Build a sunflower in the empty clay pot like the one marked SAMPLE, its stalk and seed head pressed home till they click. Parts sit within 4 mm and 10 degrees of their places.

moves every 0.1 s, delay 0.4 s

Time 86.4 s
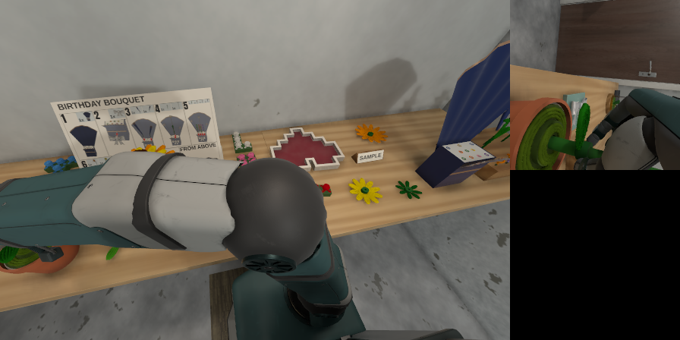C549 R372593285455570555423500437010t515528624i515563626m506543573e504540270 E488549

Ri500504500
hold
R500497500
R501487500
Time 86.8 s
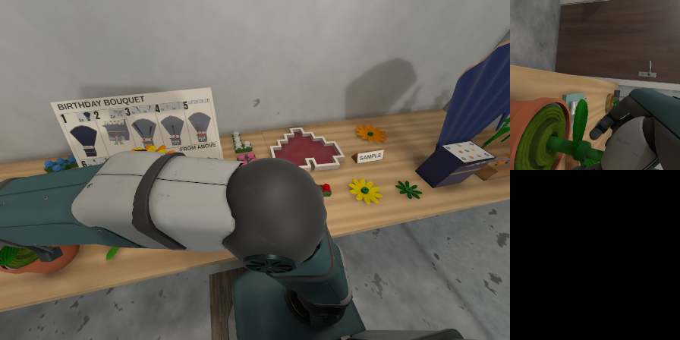C549 R372593285455570555423500437024t515519625i515573626m506544573e504539270 E488549

R504477497500499500500
R514472486500498500500
R526474478500496500500
R540487483
R548502493
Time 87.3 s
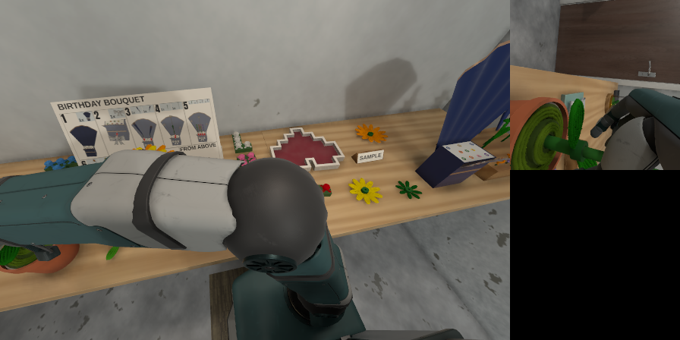C549 R372591285454570555423500437029t515516624i515577626m506544574e504539270 E488549

R551513501
R550520506500502499500
R545529510499503499500
R538538510499503499500
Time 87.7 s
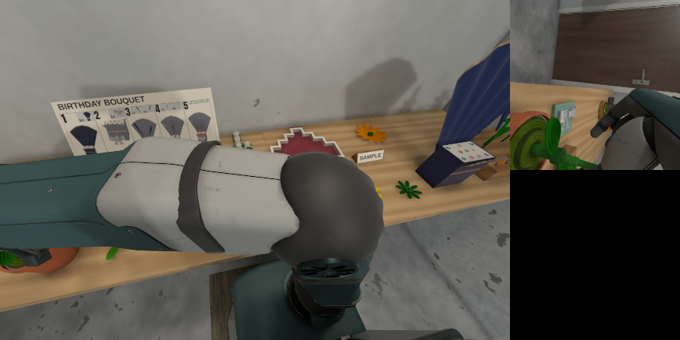C549 R382581279452569554425500434029t515516624i515577626m506544574e515536268 E488549

R527545510500502499500
R518546509500502499500
R511539508500502499500
R507528505
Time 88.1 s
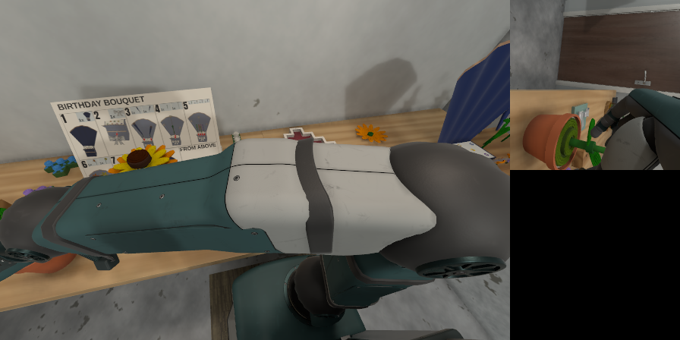C549 R402589280453569555424499435029t515516624i515577626m506544574e534533268 E488549

R503515503
R501505501
hold
hold
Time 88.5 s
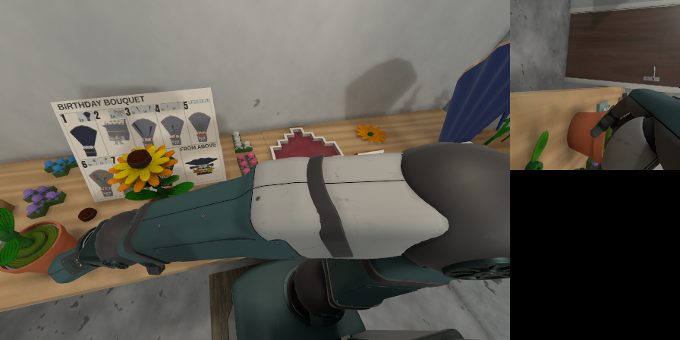C549 R411607284455570556422500438029t515516624i515577626m506544574e537533268 E488549

R497505505500501500500
R494511511500503500500
R492516515500503500500
R492517516500503500500
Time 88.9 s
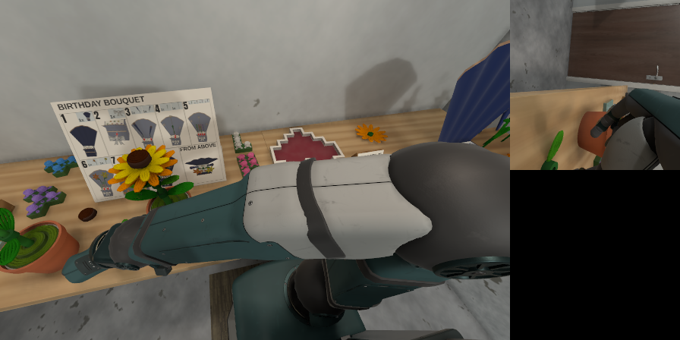C549 R412611284456570556422500438029t515516624i515577626m506544574e536533268 E488549

R492518516500503500500
R493518516500503501500
R495517512500503501500
R498514507
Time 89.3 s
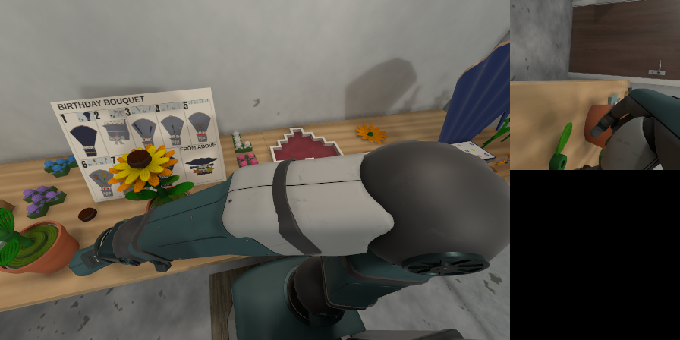C549 R410616289458570558420500441029t515516624i515577626m506544574e531533268 E488549

R499508504
R500503502
hold
hold
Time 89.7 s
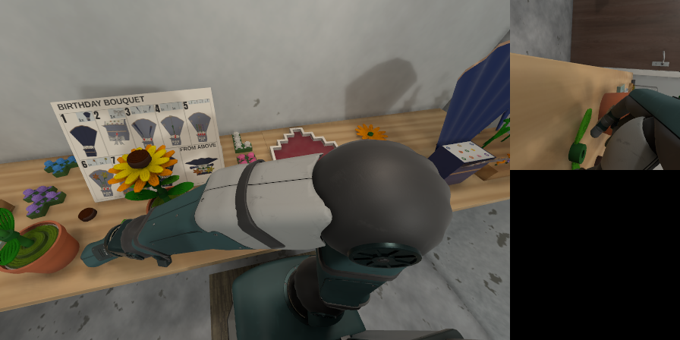C549 R407623294460570559417500444029t515516624i515577626m506544574e523534270 E488549

Rt501507500i500493500
Rt501503500i500497500
Rt500503500i500498500m500500499
Rt500505500i500493500m500500501
Ri500493500
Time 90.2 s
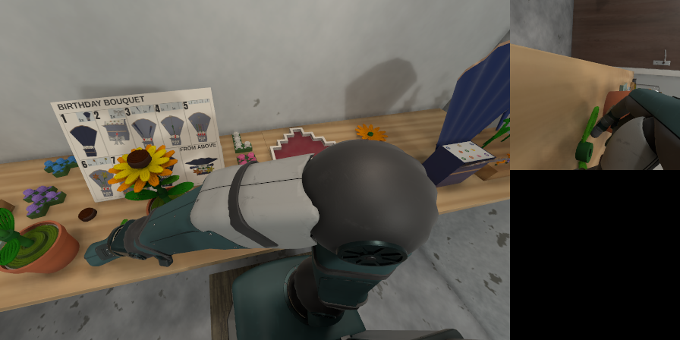C549 R407625295460570559417500444029t515517624i515577626m506544574e522534270 E488549

Ri500493500m500500501
Rt500505500i500495500
Rt500505500
Rt500501500i500497499m500500499
